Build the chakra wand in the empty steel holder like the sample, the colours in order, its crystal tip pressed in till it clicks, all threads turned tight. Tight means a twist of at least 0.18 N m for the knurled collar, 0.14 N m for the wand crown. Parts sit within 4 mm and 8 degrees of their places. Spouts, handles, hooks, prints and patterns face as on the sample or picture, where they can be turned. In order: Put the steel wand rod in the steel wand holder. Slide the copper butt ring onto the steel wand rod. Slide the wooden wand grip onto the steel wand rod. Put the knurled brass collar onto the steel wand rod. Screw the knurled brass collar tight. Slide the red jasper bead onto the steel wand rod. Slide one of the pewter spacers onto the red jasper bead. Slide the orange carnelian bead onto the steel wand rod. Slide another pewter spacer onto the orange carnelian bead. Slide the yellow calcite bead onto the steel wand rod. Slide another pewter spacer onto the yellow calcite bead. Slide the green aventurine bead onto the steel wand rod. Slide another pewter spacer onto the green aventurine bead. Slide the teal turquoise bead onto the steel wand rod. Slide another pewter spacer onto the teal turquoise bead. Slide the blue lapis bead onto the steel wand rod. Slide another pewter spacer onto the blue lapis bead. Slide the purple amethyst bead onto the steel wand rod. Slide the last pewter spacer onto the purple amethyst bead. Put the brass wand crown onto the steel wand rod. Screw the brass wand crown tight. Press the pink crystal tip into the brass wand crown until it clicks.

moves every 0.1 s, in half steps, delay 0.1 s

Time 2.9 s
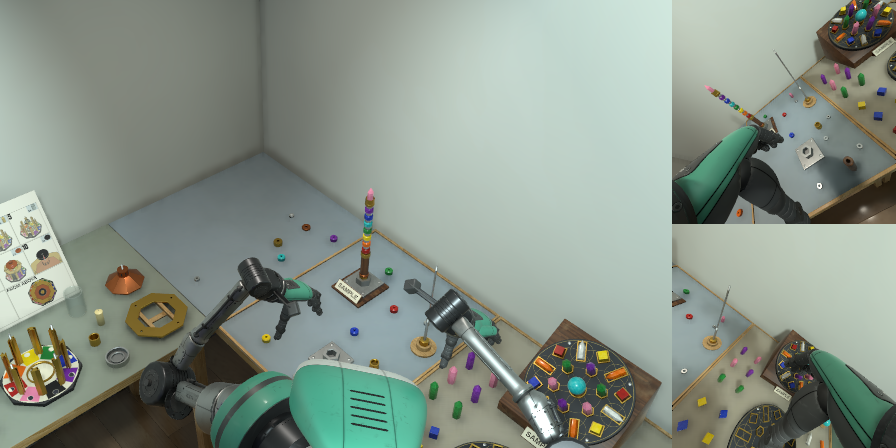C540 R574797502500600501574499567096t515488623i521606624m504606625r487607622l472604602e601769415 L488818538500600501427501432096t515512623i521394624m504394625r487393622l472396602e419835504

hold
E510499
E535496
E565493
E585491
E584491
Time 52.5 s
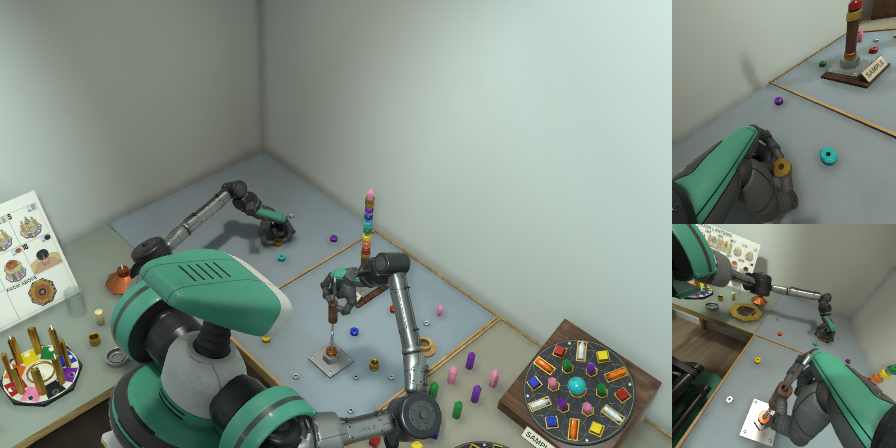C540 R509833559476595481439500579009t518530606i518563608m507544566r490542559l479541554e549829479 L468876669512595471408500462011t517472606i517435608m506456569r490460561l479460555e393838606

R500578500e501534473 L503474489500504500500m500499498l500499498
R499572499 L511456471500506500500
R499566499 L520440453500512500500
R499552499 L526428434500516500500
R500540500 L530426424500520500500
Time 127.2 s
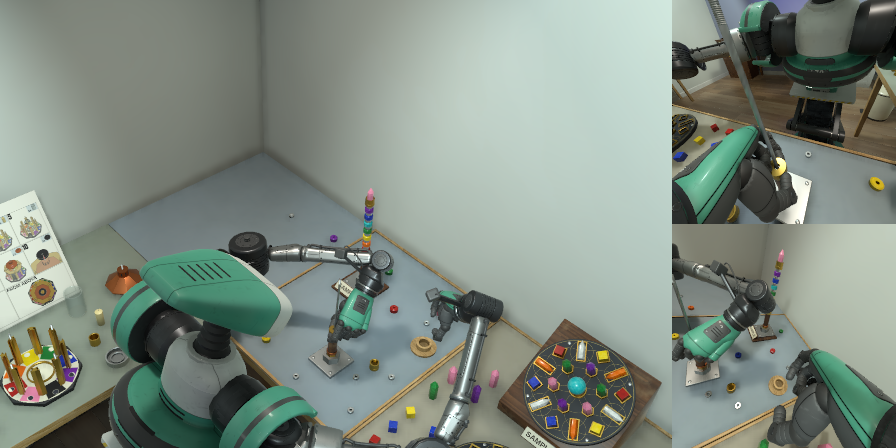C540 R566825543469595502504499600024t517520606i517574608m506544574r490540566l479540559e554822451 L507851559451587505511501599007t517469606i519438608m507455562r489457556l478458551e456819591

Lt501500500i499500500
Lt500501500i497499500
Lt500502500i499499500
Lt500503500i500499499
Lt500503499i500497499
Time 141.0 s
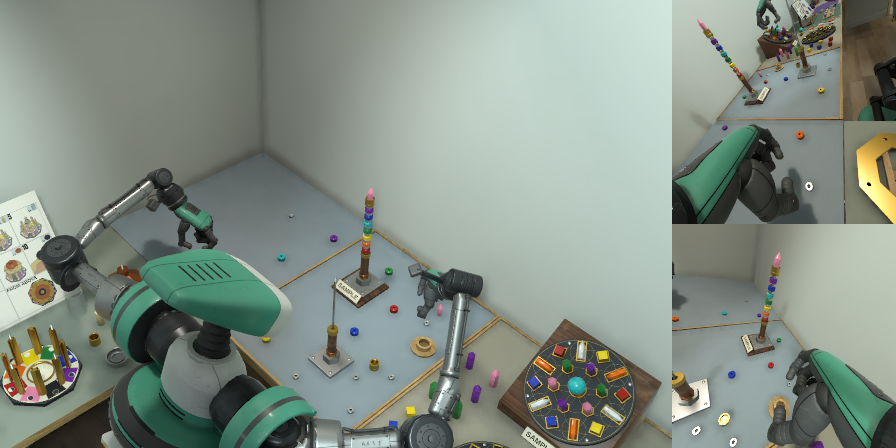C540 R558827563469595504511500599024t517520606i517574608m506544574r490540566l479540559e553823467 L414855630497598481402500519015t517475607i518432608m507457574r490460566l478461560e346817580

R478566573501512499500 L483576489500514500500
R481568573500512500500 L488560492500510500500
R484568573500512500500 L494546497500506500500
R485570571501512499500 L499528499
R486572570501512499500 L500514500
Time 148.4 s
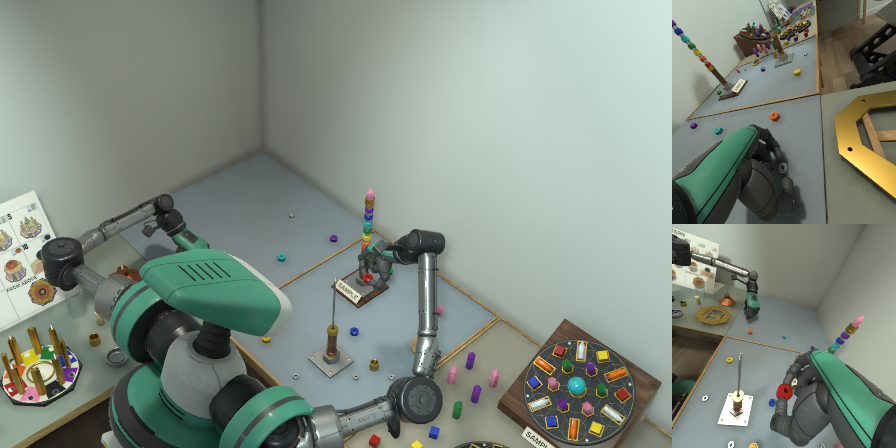C540 R527810563473595486455500589009t517529606i518562608m506544567r490541560l478541554e549815483 L411873628495598481404500529015t517475607i518432608m507457574r490460566l478461560e346817580

R427450475499480501500
R436472486499486501500
R452492496500490500500
R470506502
R483512506500496500500
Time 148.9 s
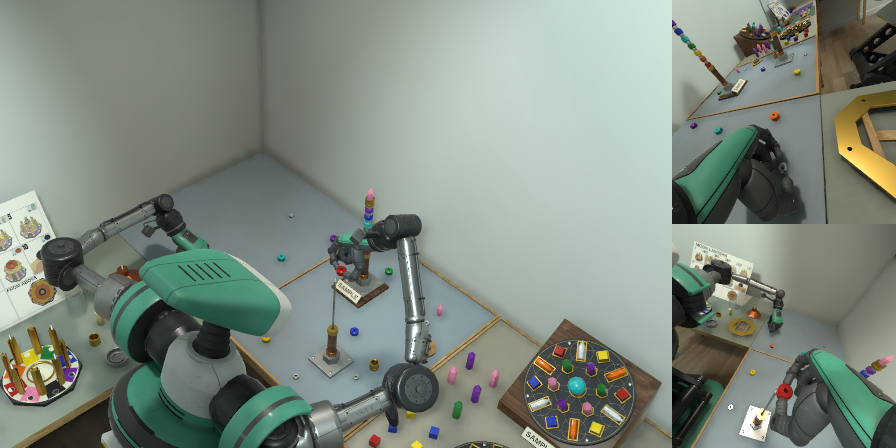C540 R510800557476595482441500580009t517529606i518562608m506544567r490541560l478541554e547811488 L411873628495598481404500529015t517475607i518432608m507457574r490460566l478461560e346817580

R492510506
hold
R497502500
R499500499
hold
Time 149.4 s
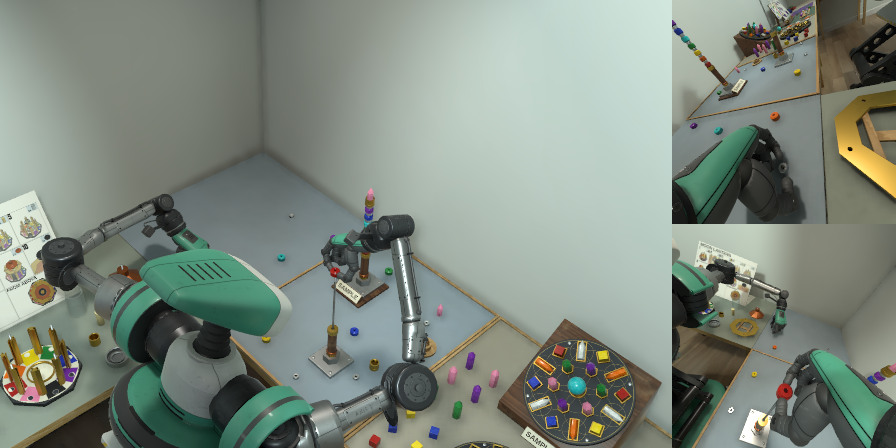C540 R508802558476595481440500580009t517529606i518562608m506544567r490541560l478541554e546812488 L411873628495598481404500529015t517475607i518432608m507457574r490460566l478461560e346817580

hold
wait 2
R501502499 L503504500
R503506497 L504508501
R501508499 L507508501
R500510500e504502493 L507508501
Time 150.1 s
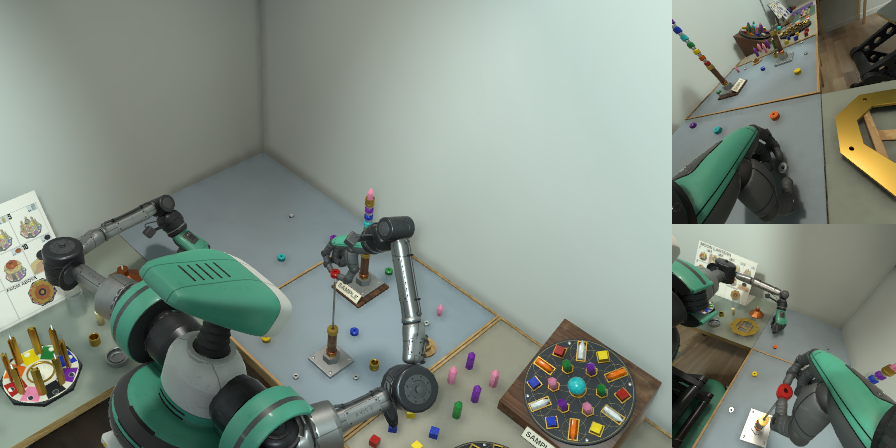C540 R509803558476595481440500580009t517529606i518562608m506544567r490541560l478541554e547813488 L412874629495598481404500529015t517475607i518432608m507457574r490460566l478461560e347817581

R500510500 L506508500
R501510499 L506510500t500497499i500502500
R500508500 L503510500i500502499m500500499l500500499
R500508500 L503510500i500502500m499500500l501500500
L501510501i500501500
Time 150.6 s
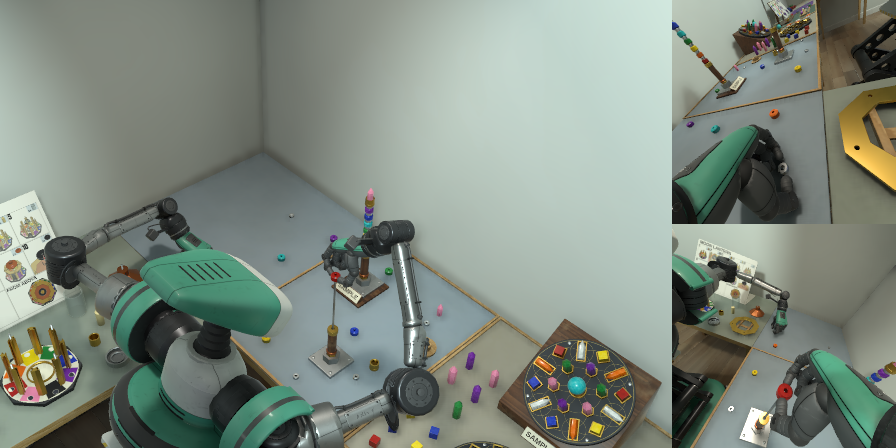C540 R509805558476595481440500580009t517529606i518562608m506544567r490541560l478541554e547814487 L413877629494598481404500529012t517472606i518434607m507457574r490460566l478461559e347817581

R499502499 L500510500t500498499i500502499m500500497r500500497l500500498
L500510500t500501500i500501500m501500500r500501500l500501500
R500498500 L500498500t500498500i500503499m500500499r500500499l500500499
Lm500500498r500499498l500499498
Lm500500497r500500497l501500497
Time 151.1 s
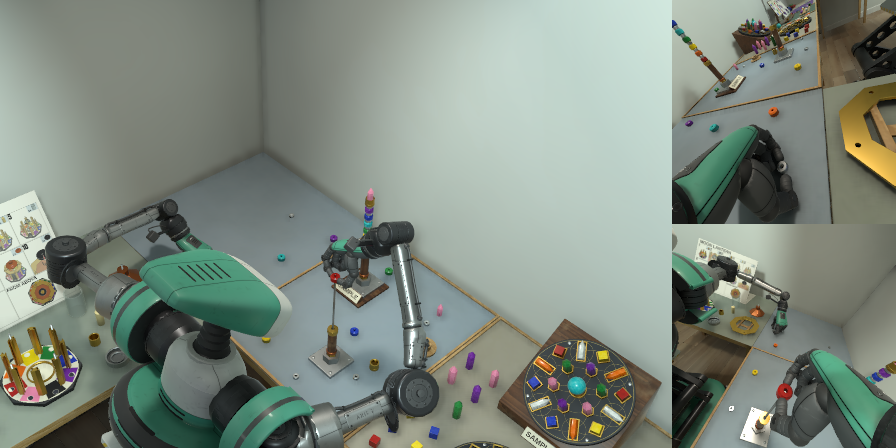C540 R509806558476595481440500580009t517529606i518562608m506544567r490541560l478541554e547814487 L413878629494598482404500529010t517471606i518436607m506457573r490460565l479461558e348817582

L500500497t500498500m500500497r500500497l501500497
Lm500500497r500500497l500499498
Lm500500497l500499498
R500502500 Lt500498501i500502502m500500505r500500505l500500504
R500510500 L501500501t500496501i500503502
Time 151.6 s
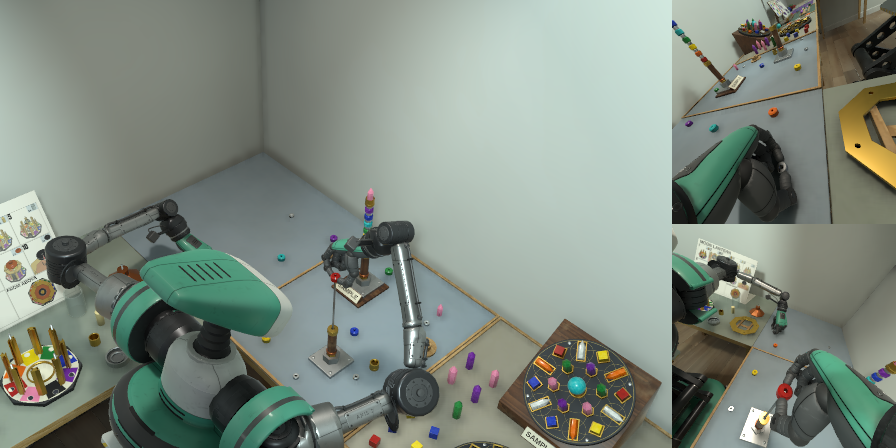C540 R509806558476595481440500580009t517529606i518562608m506544567r490541560l478541554e547814487 L413878629495598482404500529006t517468606i518437607m506457569r490460561l479460555e348817582

R500522500 L503500500i500504501
R500536500 Lt500497500i501505500
R501550499 Lt500500499i500502499
R501562499 L500502500t501499498i501503498m500500497r500500497l500500498
R499570499
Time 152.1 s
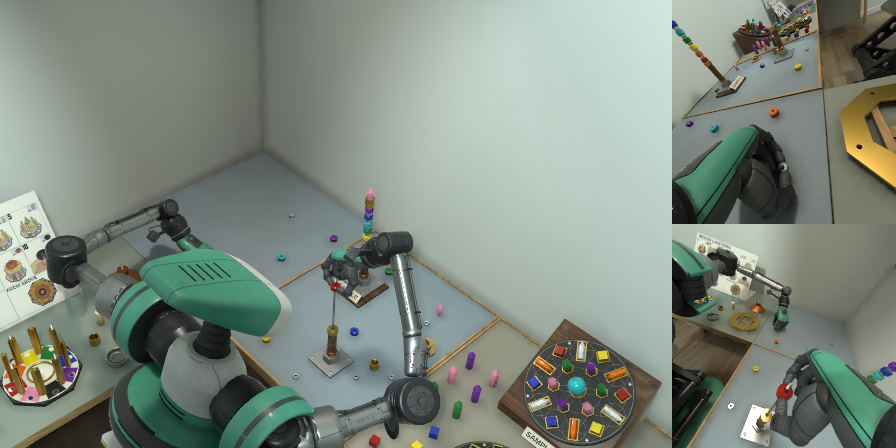C540 R509816558476595481440500580009t517529606i518562608m506544567r490541560l478541554e549821484 L414878629495598482404500529003t517467606i518440608m506457573r490460566l479461559e348817582

R499574499 Lt500497499i500503499m500500497r500500497l501500497
R500574500 Li500503499m500500497r500500497
R500574500e502536474 Lm500500497r500500497l500500498
R500572500
R499564499 L500498500m500499498r500499498l500499498
